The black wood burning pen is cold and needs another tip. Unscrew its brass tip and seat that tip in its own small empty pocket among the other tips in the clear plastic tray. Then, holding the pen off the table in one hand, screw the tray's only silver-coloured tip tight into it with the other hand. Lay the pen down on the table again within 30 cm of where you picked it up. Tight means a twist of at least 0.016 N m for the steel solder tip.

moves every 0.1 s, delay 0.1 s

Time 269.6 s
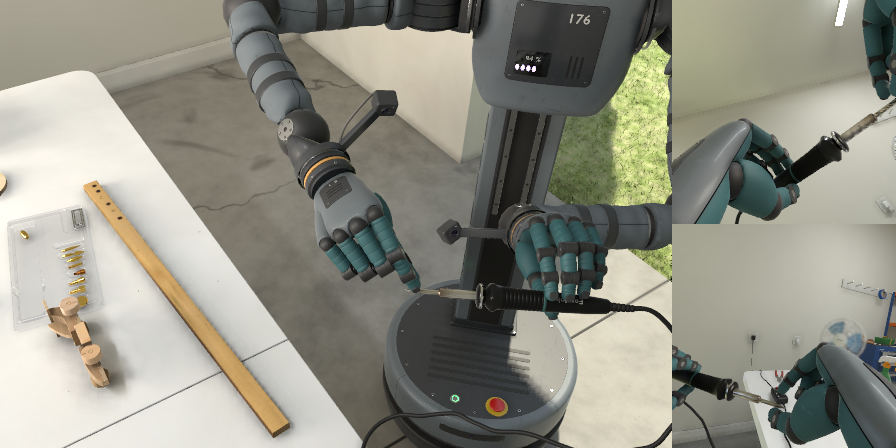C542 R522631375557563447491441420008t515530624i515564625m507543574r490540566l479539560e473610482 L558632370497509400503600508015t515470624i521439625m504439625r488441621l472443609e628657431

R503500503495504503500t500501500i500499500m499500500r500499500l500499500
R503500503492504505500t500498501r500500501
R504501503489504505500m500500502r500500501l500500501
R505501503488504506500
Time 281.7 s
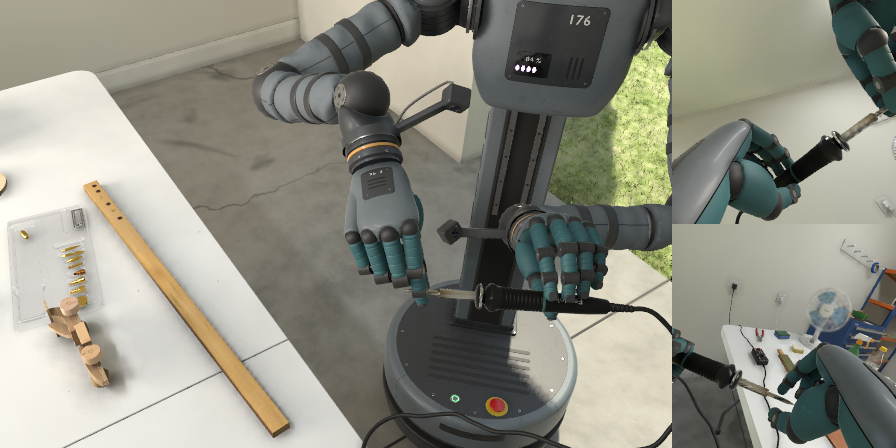C542 R524633373535583456487458410008t515530624i515563626m507544574r490540566l479539559e481631471 L558632370497508400503600508016t516470624i521440625m504440625r488441620l472443609e628658431

R499503503486495491500
R500503502486494491500
R500503502486494491500 Lt502479493r500501500
R500502502486494492500
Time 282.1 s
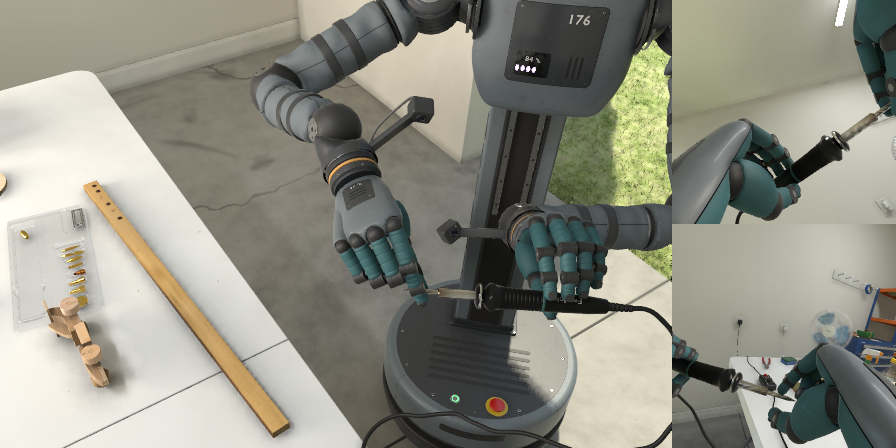C542 R524634373548569445487444418008t515530624i515563626m507544574r490540566l479539559e480635478 L558632370497508400503600508016t516470624i521440625m504440625r488441620l472443609e628657431

R501501502488494493500
R501501500491496495500e498497502
R502500499493497496500e512521498
R501501501493495496500e526543497
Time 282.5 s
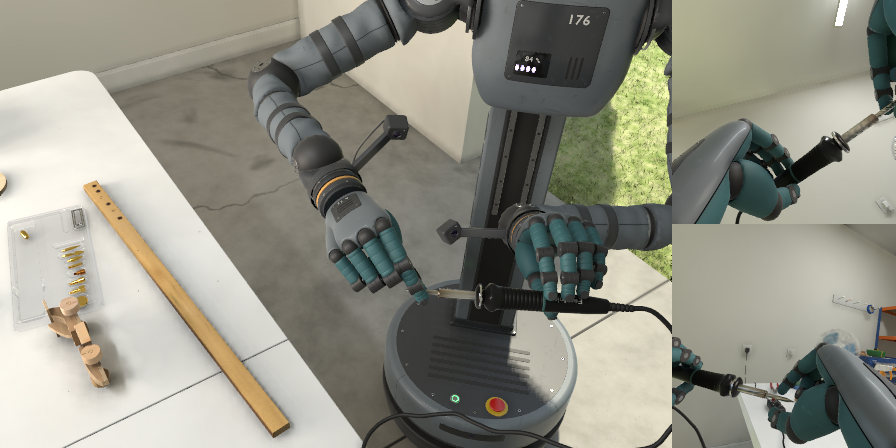C542 R524634373557555439487432427008t515530624i515563626m507544574r490540566l479539559e479636482 L558632370497508400503600508015t515470624i521440625m504439625r488441621l472443609e628657431

R499503502490493495500
R499502502487493494500
R500501501486492494500
R500502501486491495500
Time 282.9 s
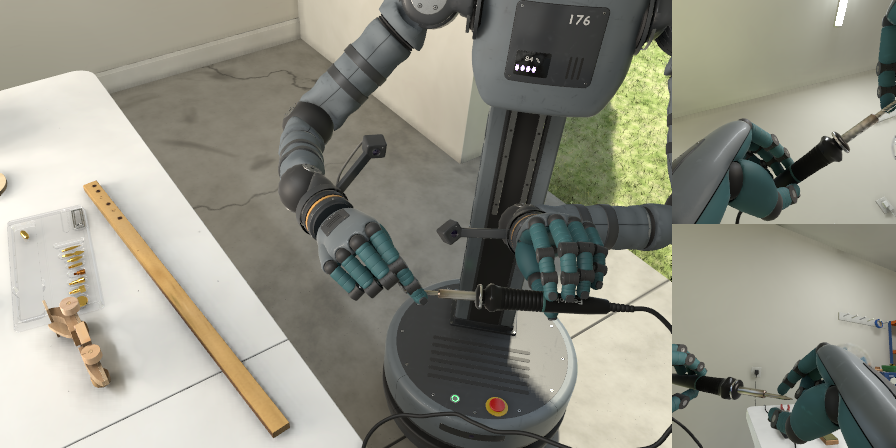C542 R523635373568539438487423437008t515530624i515563626m507544574r490540566l479539559e491654481 L558632370497509400503600508015t515470624i521440625m504439625r488441621l472443609e628657431

R500502500486491496500
R500502500486491496500
R501502499486490496500
R501501499486489496500
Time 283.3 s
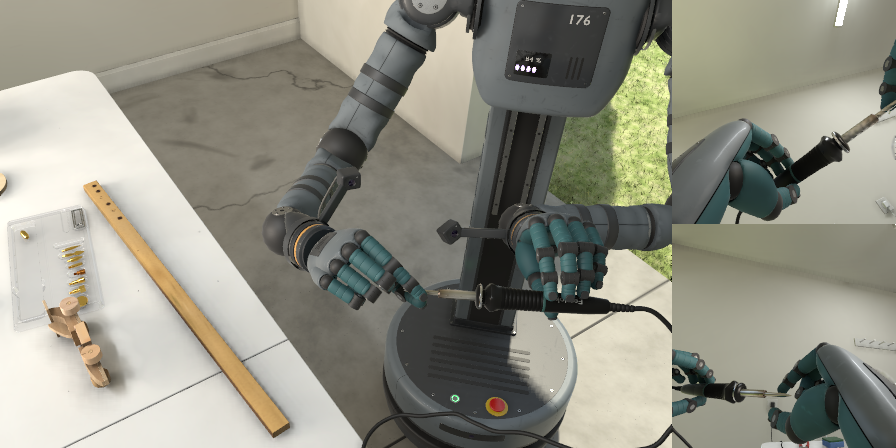C542 R523636373579521442488412453008t515530624i515563626m507544574r490540566l479539559e505661473 L558632370497509400503600508015t515470624i521440625m504439625r488441621l472443609e628657431

R500501499486489497500
R500502499486490498500
R501501499489492499500
R502500501493493499500
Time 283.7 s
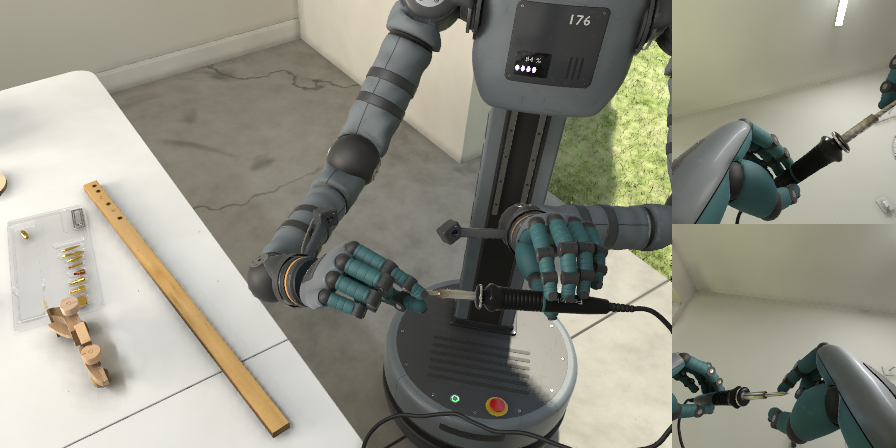C542 R523636372588505452490405471008t515530624i515563626m507544574r490540566l479539559e509655460 L558632370497509400503600508015t515470624i521440625m504439625r488441621l472443609e628657431

R502499502496496500500
hold
hold
hold
hold
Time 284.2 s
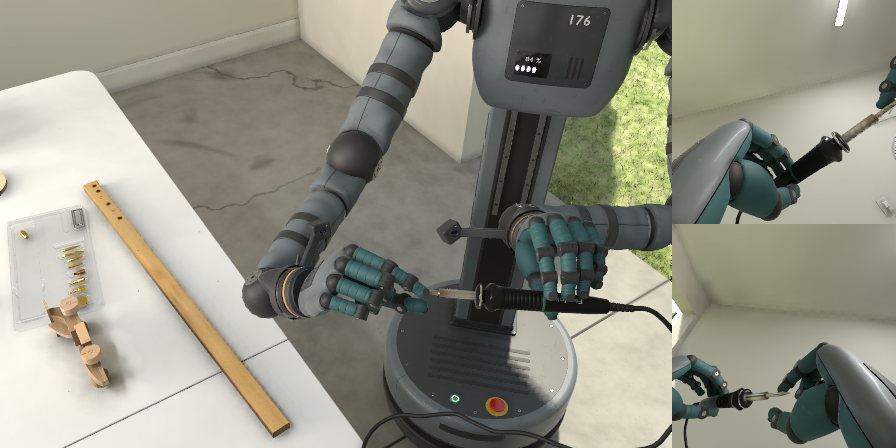C542 R523636372590502456491403476008t515530624i515563626m507544574r490540566l479539559e509650454 L558632370497508400503600508015t515470624i521440625m504439625r488441621l472443609e628658431

hold
hold
R502499502
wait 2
R502498503
R502497504500501501500
R501496504501502502500
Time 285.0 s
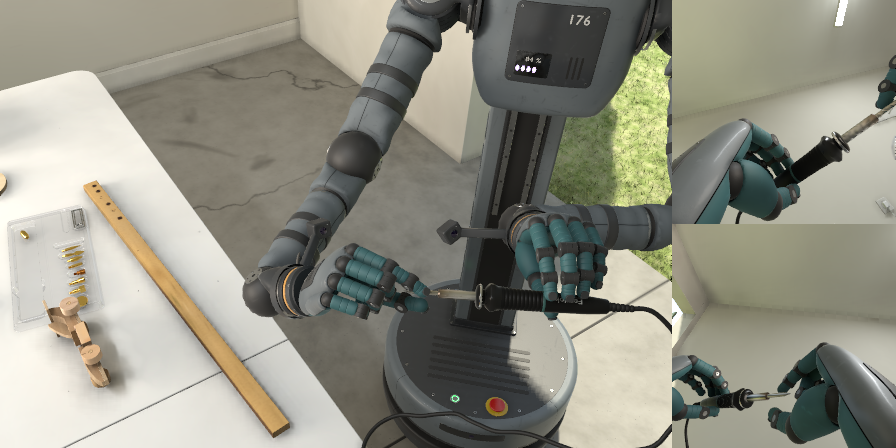C542 R523636373590503456491403476008t515530624i515563626m507544574r490540566l479539559e509650454 L558632370497508400503600508015t515470624i521440625m504439625r488441621l472443609e628657431

R501496504501502502500
R501497504
R502497504500501501500
hold
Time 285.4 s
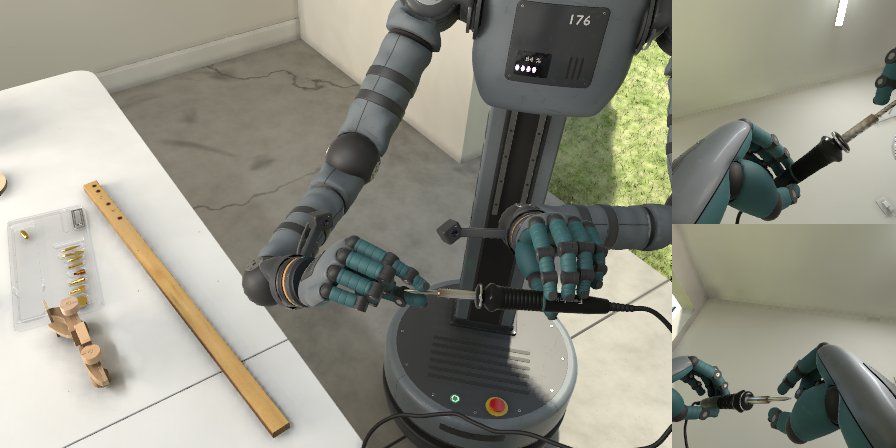C542 R523635374589505454493403475008t515530624i515563626m507544574r490540566l479539559e509653457 L558632370497508400503600508015t515470624i521440625m504439625r488441621l472443609e628657431

R501498502
hold
Rt500502500i500497499
Rt500506499i501492498m500500499r500500499l500500499 Lt503479493i499510497m500505498r500503499
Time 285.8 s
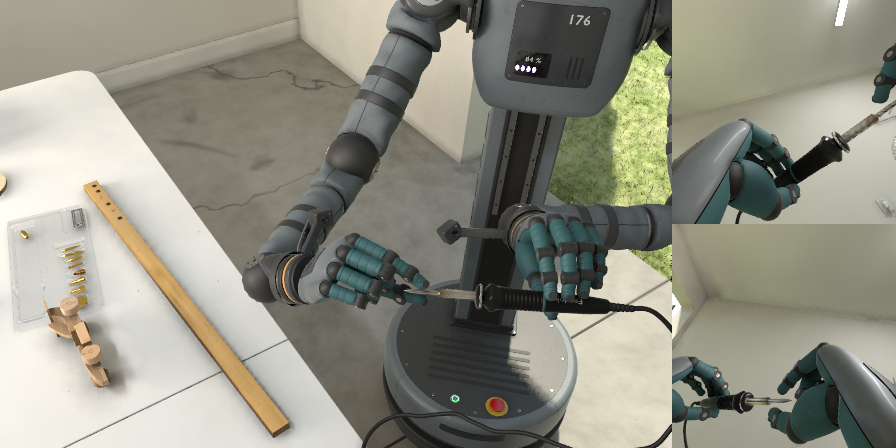C542 R523634374588506454493403475008t515530624i515563626m507544574r490540566l479539559e509654458 L558632370497508400503600508015t515470624i521440625m504439625r488441621l472443609e628657431

Rt500501500i500498500m499500500r500500501l501500500
Rt501504499i501496499m500500499r500500499
Rt500499501i500503501m500500501r500500501l500500501
hold
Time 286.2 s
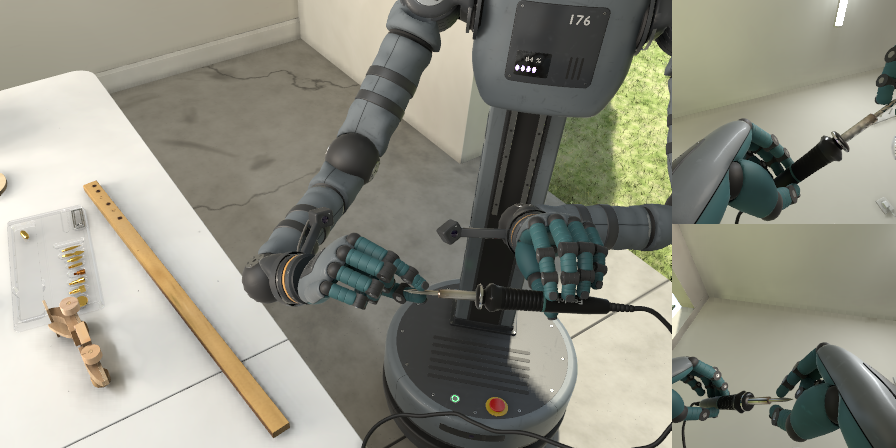C542 R523634374588506454493403475002t515534624i516558625m506544574r490540565l479539559e509654458 L558632370497508400503600508016t515470624i521439625m504439625r488441621l472443609e628657431

hold
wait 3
R502499500500500501500
R501498499500499502500
R501497499500498502500
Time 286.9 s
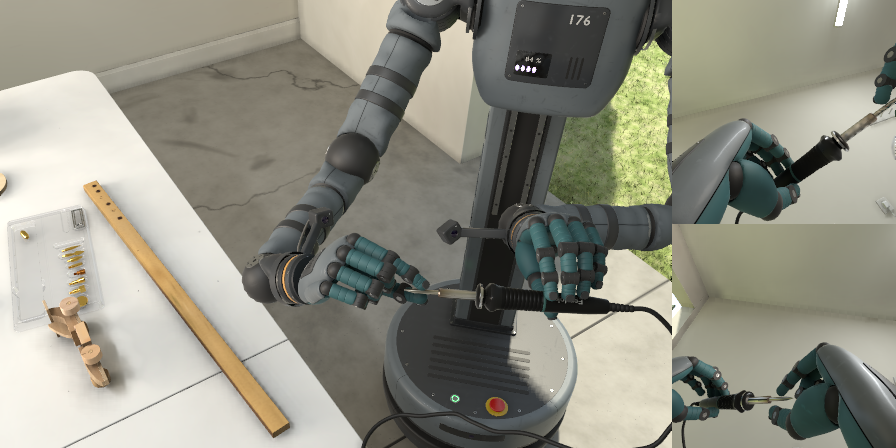C542 R523634374588506454493403475005t515533625i516561626m506544575r490540566l478539560e509654458 L558632370497508400503600508016t515470624i521439626m504439625r488441621l472443609e628657431

R501498500
R501498501500500501500
R501499501500500501500
hold
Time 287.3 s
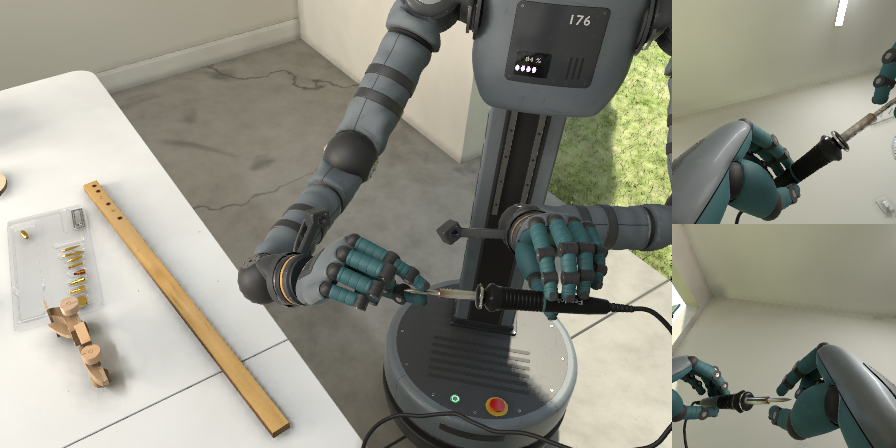C542 R523634373589508455496403475005t515533625i516561626m506544575r490540566l478539560e508651456 L558632370497508400503600508016t515470624i521439626m504439625r488441621l472443609e628657431

hold
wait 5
R502498502
Rt500505500i500497500
Rt500507500i500495500
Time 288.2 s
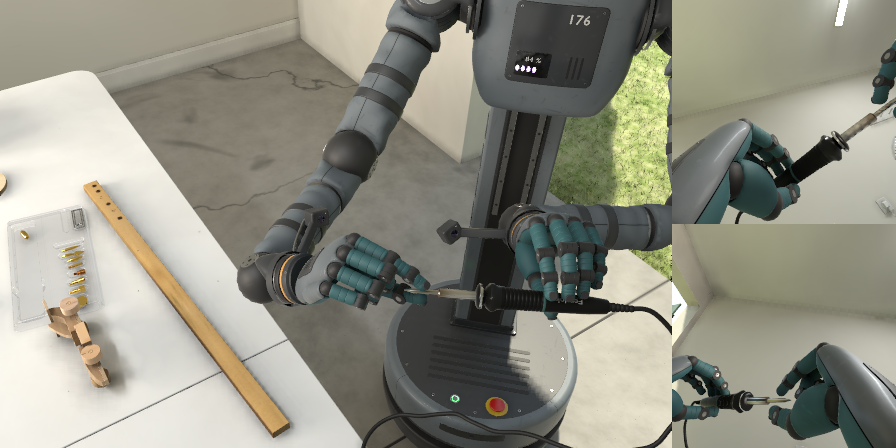C542 R523633373589508455496403475005t515533625i516561626m506544575r490540566l478539560e508651456 L558632370497508400503600508016t515470624i521439626m504439625r488441621l472443609e628657431

Rt500507500i500494500
Rt500507500i501494500
Rt500505499i501494499
Rt501506498i501495498m500500499r500500499
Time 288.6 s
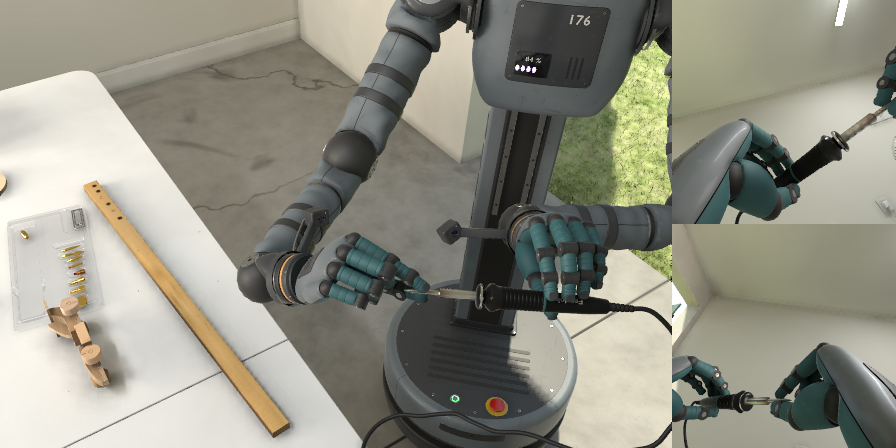C542 R523634373589508455496403475000t515539626i516556626m506544575r490540566l478539560e508651456 L558632370497508400503600508016t515470624i521439626m504439625r488441621l472443609e628657431

Rt501510496i501491496m500500497r500500497l501500497
Rt501511496
Ri502490497m500500497r500500497
Rm500500497r500500497l501500497
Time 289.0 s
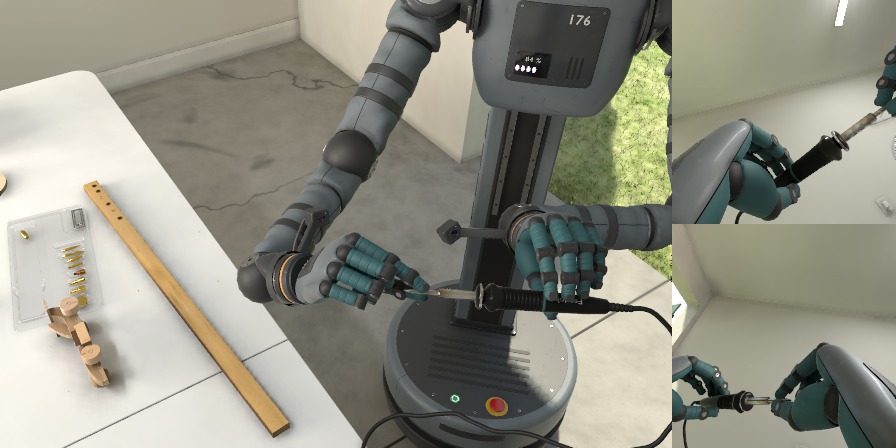C542 R523634373589508455496403475000t515541625i516555626m506544572r490540564l479539557e508651456 L558632370497508400503600508016t515470624i521439626m504439625r488441621l472443609e628657431

R502499501504500500500t500507498i501493498m500500497r500500497
R502498501508500499500t500505498i500495498m500500497r500500497
R502498502510500499500m500500497r500501498l500501499
R501498502512500498500t501506498
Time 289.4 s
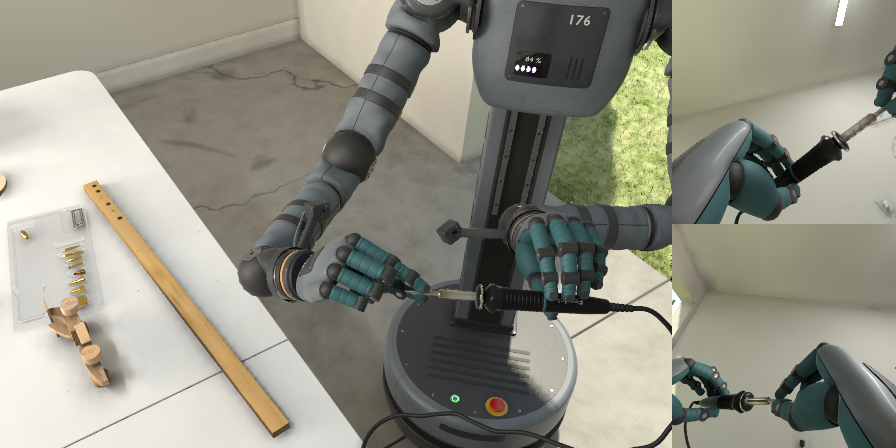C542 R523633373589511456495406467000t515540625i516555626m506544568r490540560l479539555e507653458 L558632370497508400503600508016t515470624i521439626m504439625r488441621l472443609e628657431

R501498501514500498500r499501500
R501499501514500499500
R501499501514500499500
R501499500514500498500
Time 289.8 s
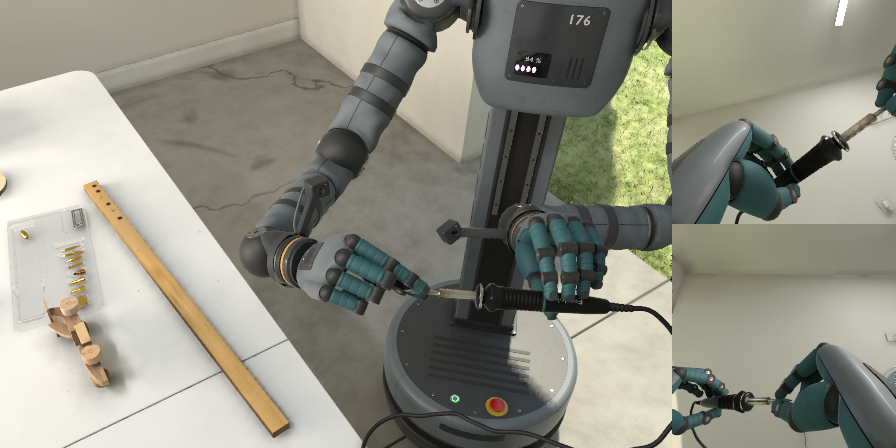C542 R523633373590518459493415448000t515540625i516555626m506544567r490541560l479540554e505655463 L558632370497508400503600508016t515470624i521439626m504439625r488441621l472443609e628657431

R501498501514500498500m500500501
R502498501514500499500e487495508
R501498501514500499500
R501498500514500498500
